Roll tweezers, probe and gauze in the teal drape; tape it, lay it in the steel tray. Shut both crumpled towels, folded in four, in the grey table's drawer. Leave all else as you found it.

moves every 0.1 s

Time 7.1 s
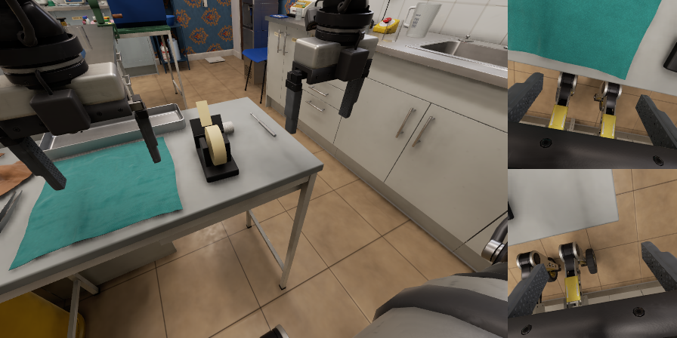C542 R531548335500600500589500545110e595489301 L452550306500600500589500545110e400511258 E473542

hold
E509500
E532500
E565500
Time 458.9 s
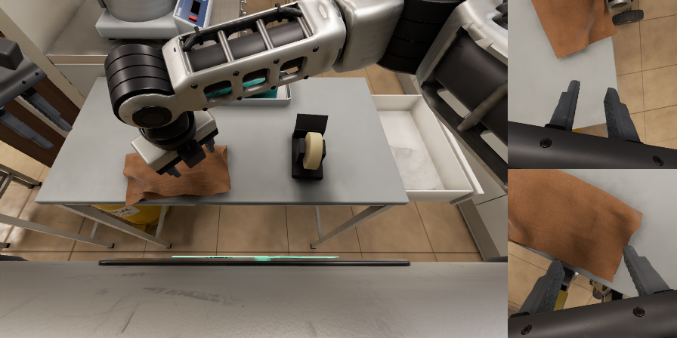C562 R471591297495598520577492563070e543530304 L415575300514598489463495407030e372523242 E500562

R488506505494516500500 L488490499502494498500
R488507505494516500500 L488491499502494497500
R487508504494516500500 L488491499502494497500
R487509505495516501500 L488491499502494497500
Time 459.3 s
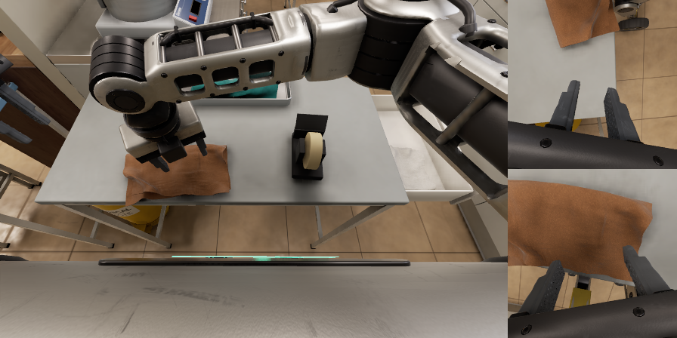C562 R465594300499599511591496542070e537534302 L410570299519598494472500404030e372524236 E500562

R487510505495515501500 L489491499502494498500
R487509504495514500500 L491491498501495498500
R488508503496512500500e487504495 L492492498501496498500
R491507503497510500500e491502496 L493495499501497498500
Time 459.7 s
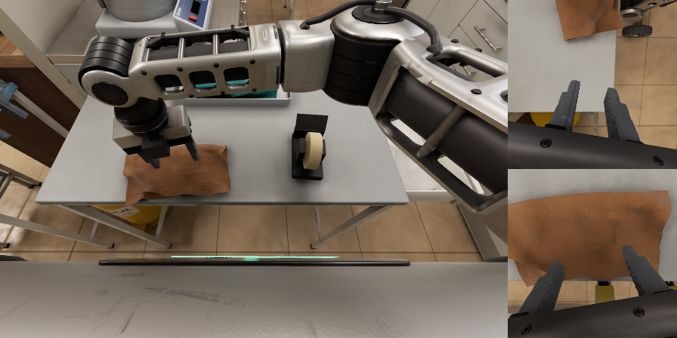C562 R460598301500600503598499522070e531538300 L405566298523597498479503402030e371526232 E500562

R494506502497508500500 L495496500501497499500
R495504501498505501500 L497497500501498499500
R497502501499503501500 L498498500
L499499500500499500500
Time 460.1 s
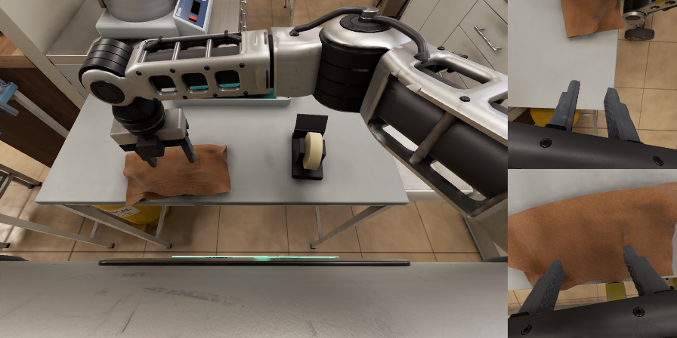C562 R457600302500600500599500513070e529539299 L404565298525597500482505402030e371526230 E500562

R499500500
hold
R500500500
hold
R500503500
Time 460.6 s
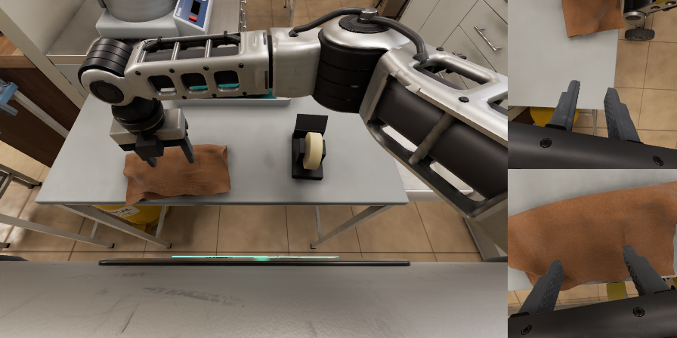C562 R457600302500600500599500513070e529539299 L404565298524597500483504402030e371526230 E500562

R500506500
R500509500500499500500
R500511500
R499512500500499500500
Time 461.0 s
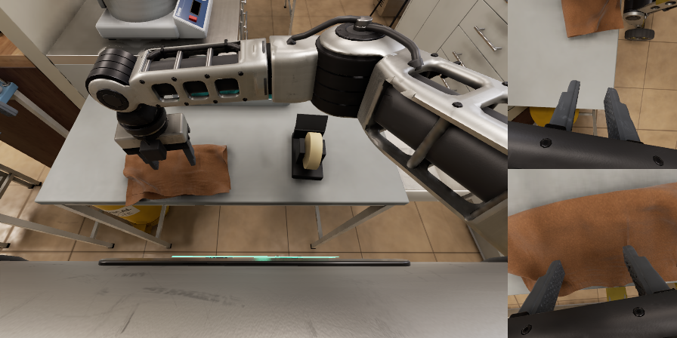C562 R457604302500600500599500513070e529541298 L404565298524597500483504402030e371526230 E500562

R499513500
R500513500500498500500
R500512501
R499509501
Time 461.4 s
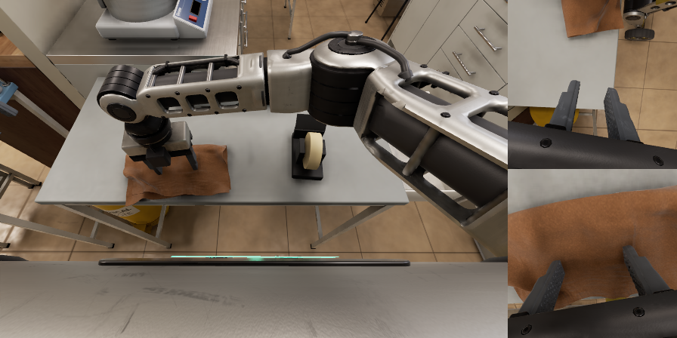C562 R457609302500600500599500516070e528544297 L404565298524597500483504402030e371526230 E500562

R499507500
hold
hold
hold
R500500500
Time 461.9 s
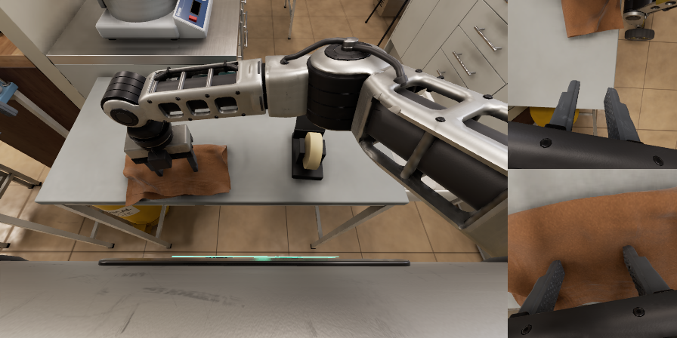C562 R457611302500600500599500516070e528545297 L404565298524597500483504402030e371526230 E500562

R500502500
hold
R500501500
R500501500500500500490
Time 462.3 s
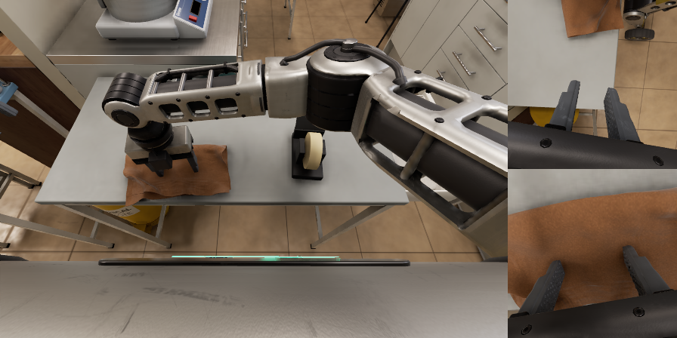C562 R457612302500600500599500516070e528545296 L404565298524597500483504402030e371526230 E500562

R500502500
hold
R500502500
R500502500500500500492
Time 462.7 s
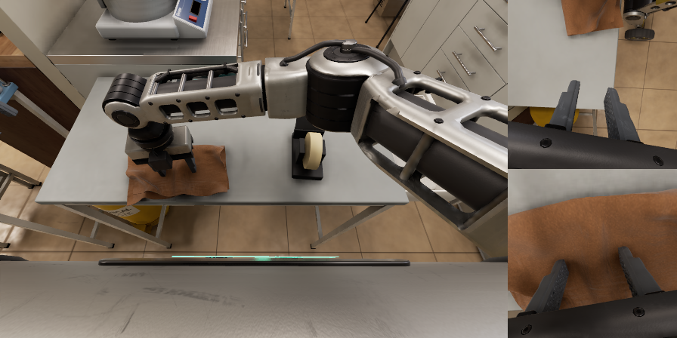C562 R457612302500600500599500516052e528546296 L404565298524597500483504402030e371526230 E500562

hold
R501503500 L500500500
hold
R500502500500500500492
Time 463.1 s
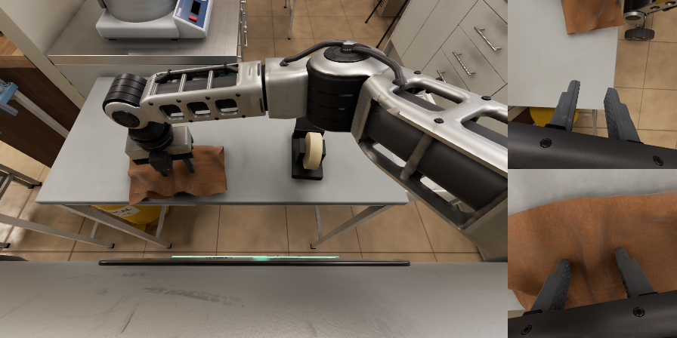C562 R457612302500600500599500516052e528546297 L404565298524597500483504402030e371526230 E500562

hold
R500503500500500500497
hold
R500503500500500500494
